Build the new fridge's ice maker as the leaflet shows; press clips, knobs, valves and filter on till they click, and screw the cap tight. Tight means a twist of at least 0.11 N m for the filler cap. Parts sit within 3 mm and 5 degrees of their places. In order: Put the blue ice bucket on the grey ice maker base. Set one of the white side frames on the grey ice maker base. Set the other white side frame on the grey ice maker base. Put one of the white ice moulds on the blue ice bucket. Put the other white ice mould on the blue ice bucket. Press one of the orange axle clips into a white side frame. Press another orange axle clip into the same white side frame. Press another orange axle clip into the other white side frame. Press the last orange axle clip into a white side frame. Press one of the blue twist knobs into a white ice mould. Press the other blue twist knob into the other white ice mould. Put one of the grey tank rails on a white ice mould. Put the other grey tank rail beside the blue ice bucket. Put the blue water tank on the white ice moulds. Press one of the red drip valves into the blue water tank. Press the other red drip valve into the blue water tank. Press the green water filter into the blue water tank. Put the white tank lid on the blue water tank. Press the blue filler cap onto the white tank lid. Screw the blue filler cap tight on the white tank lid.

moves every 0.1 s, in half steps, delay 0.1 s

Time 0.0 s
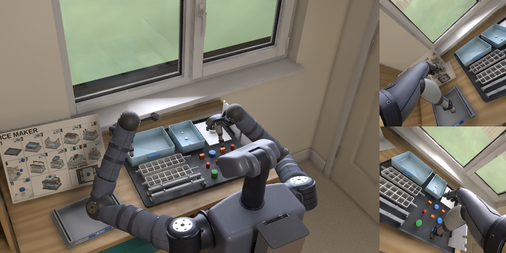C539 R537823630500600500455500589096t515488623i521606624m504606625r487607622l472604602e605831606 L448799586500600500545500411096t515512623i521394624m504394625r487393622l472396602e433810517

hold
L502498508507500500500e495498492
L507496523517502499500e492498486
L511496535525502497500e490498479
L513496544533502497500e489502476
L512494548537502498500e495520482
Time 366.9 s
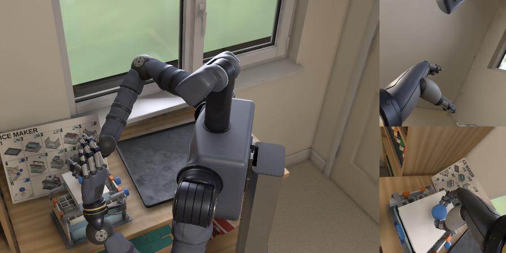C539 R410822563500600500408500540043t515517625i524575625m506575625r490540566l479539559e465730614 L434710479436453561445583506096t515512623i521394624m504394625r487393622l472396602e501808432

Rt500500499i500501500m500498500
Rt501507499i500497499m500497499r500500499
Rt501515497i499493498m500494497r500500497l500501498
Rt502522496i499489498m500491497l501500497
R500500500r500500497l501501497
Rm500490497r500500497l501501498
Ri499489498r500500497l501500498
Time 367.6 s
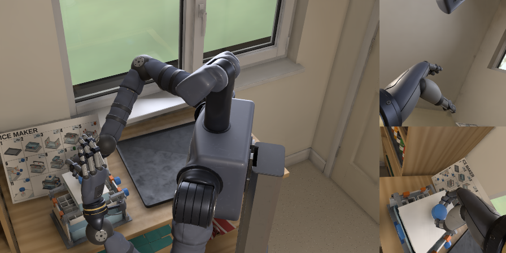C539 R410822563500600500408500540039t515519624i524573625m506573625r490540563l479539556e465730614 L434710479436453561445583506096t515512623i521394624m504394625r487393622l472396602e501808432

Rr500500497l500500498
R500500500500504500500
R500500500500536500500r500501497l500500498
R500500500500572500500
R500502497500590500500r500501498l500501498
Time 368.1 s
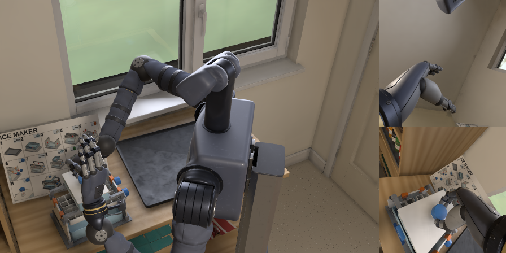C539 R410822564500600500413500550039t515519624i524573625m506573625r490540559l479540553e464731612 L434710479436453561445583506096t515512623i521394624m504394625r487393622l472396602e501808432

R500502497500594500500
R499500498500594500500i498490498r499501499
R500502500500594497500
R502502499500594497500
R502502499500592500500r500501499l500501499
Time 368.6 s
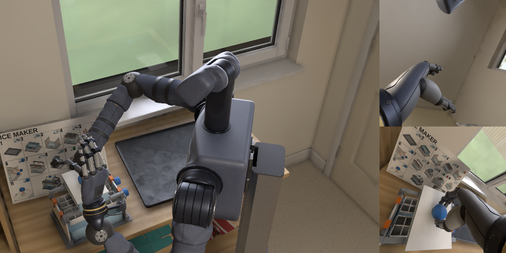C539 R410822564500600500482500598039t515519624i524573625m506573625r490542557l478541552e456741598 L434710479436453561445583506096t515512623i521394624m504394625r487393622l472396602e501808432

R500502500500592500500
R500502500500592500500
R500502500500592500500
R500502500500592500500
R500502500500592500500
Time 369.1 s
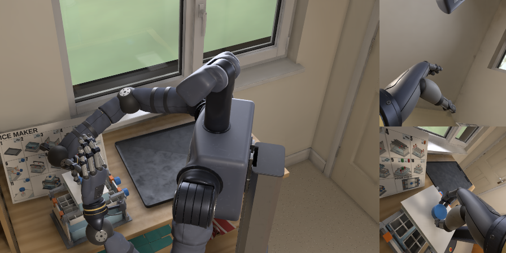C539 R410822563500600500565500576039t515519624i524573625m506573625r490542556l478542551e454749587 L434710479436453561445583506096t515512623i521394624m504394625r487393622l472396602e501808432

R500502500500592500500
R500502500500592500500
R501502502498592501500
R500502503498592501500
R500502503500592500500
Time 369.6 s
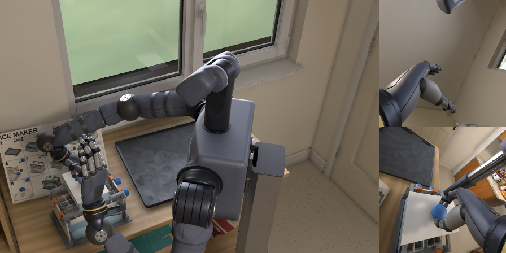C539 R410823563500600500599500489039t515519624i524573625m506573625r490542556l478542551e456755587 L434710479436453561445583506096t515512623i521394624m504394625r487393622l472396602e501808432

R500502503500592500500
R501502502500594500500
R501502502498594501500
R501504502500592503500
R501502502501592502500
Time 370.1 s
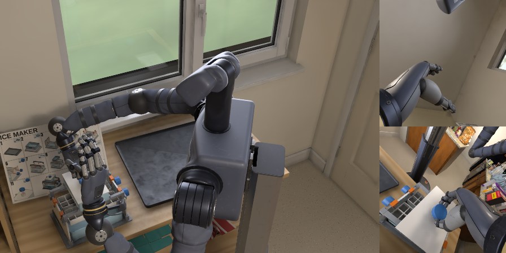C539 R410823563500600500562500421039t515519624i524573625m506573625r490542556l478542551e464758602 L434710479436453561445583506096t515512623i521394624m504394625r487393622l472396602e501808432

R501502502500594500500
R501504502498594501500
R501504502500592503500
R501502502501592502500
R503504500501594502500
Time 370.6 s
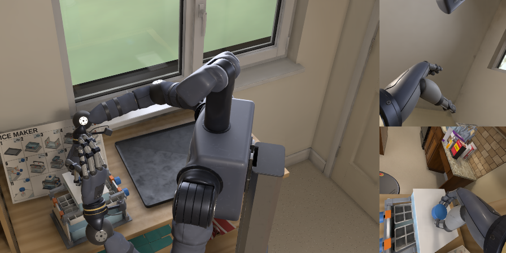C539 R410823563501600500478501402039t515519624i524573625m506573625r490542556l478542551e481761621 L434710479436453561445583506096t515512623i521394624m504394625r487393622l472396602e501808432

R502502499500578503500
R502502499500540503500
R502502499
hold
R502502499500500500500
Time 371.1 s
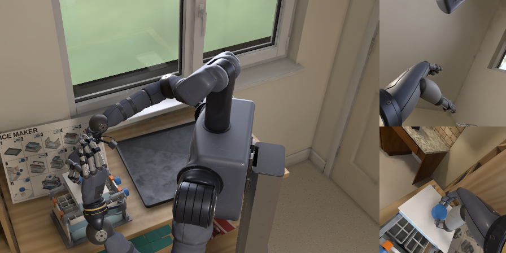C539 R410823564500600500431500428039t515519624i524573625m506573625r490542556l478542551e488759627 L434710479436453561445583506096t515512623i521394624m504394625r487393622l472396602e501808432

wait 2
R500500500t501512498i499494499m500494499
Rt500502500i500499500m500499500
Rt500499500i500501500m500501500
Rt500498500i500502500m500502500
Rt500497500i500504500m500504500
Rt500494500i500506500m500506500r500499501l500499501
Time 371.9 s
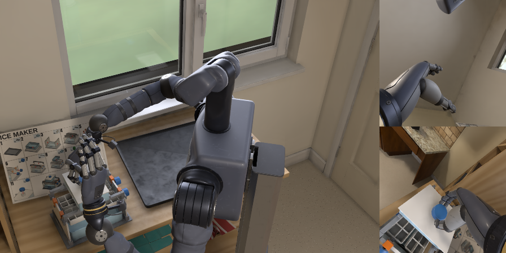C539 R410823564500600500431500428044t515517625i524575625m506575625r490542556l478542551e489759627 L434710479436453561445583506096t515512623i521394624m504394625r487393622l472396602e501808432

Rt500494500i500507500m500507500r500497503
Rr500499506l501498505
Rr500499505l501499504
hold
R500500500500498500500r500500502l500499504
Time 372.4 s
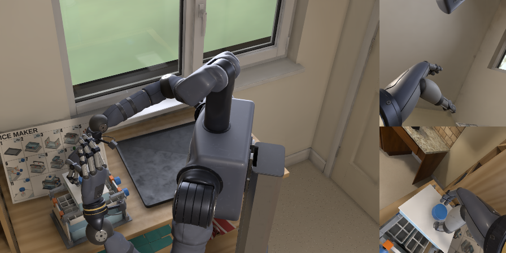C539 R410823564500600500431500428057t515511625i524583625m506582625r490540562l479540555e489759627 L434710479436453561445583506096t515512623i521394624m504394625r487393622l472396602e501808432

R502500499498490501500r500500502l500499504
R502500499501474502500r500500502
R502500499501450502500r500500502
R500500500500430500500r500500502
R498500501500416500500
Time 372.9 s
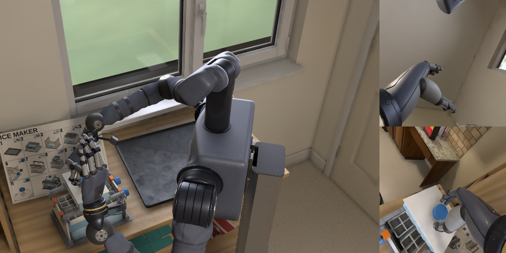C539 R410823563499600500454500411057t515510625i524583625m506582625r490540565l478539559e487759626 L434710479436453561445583506096t515512623i521394624m504394625r487393622l472396602e501808432

R499500498500406500500
R499500498500400500500
R499498498500398500500
R500500500502400499500
R500500500503400500500
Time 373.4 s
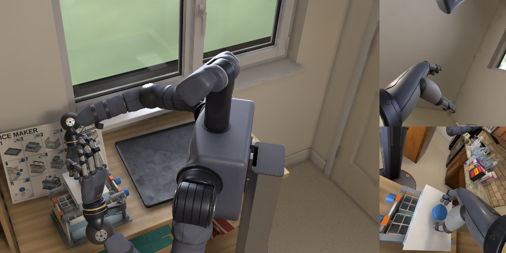C539 R410823563499600499541499409057t515510625i524583625m506582625r490540566l478539559e471760611 L434710479436453561445583506096t515512623i521394624m504394625r487393622l472396602e501808432

R500500500503398500500
R500500500503398500500
R501500502503400500500
R500500503504400502500
R500500503504398502500
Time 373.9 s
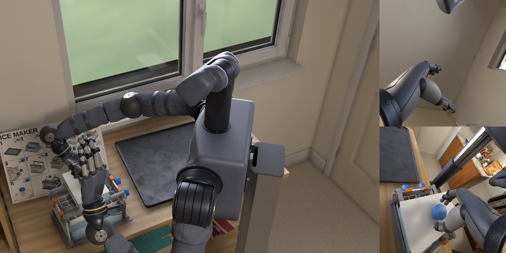C539 R410823563500600498598500480057t515510625i524583625m506582625r490540566l478539559e456755589 L434710479436453561445583506096t515512623i521394624m504394625r487393622l472396602e501808432

R500500503504398502500
R500500503503398500500e487470492
R500500503503400500500
R500500500503400500500
R502500499503400500500
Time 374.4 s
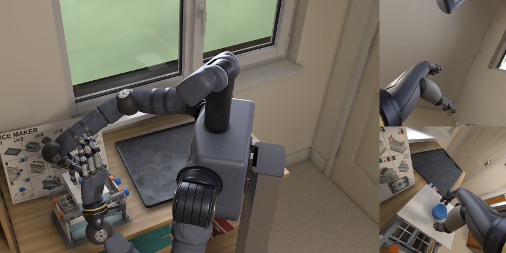C539 R410823563499600500573501569057t515510625i524583625m506582625r490540566l478539559e453748585 L434710479436453561445583506096t515512623i521394624m504394625r487393622l472396602e501808432

R501500502500400500500
R501500502500400500500
R500500500500400500500
R500500500500402500500e517474547
R500500500500402500500
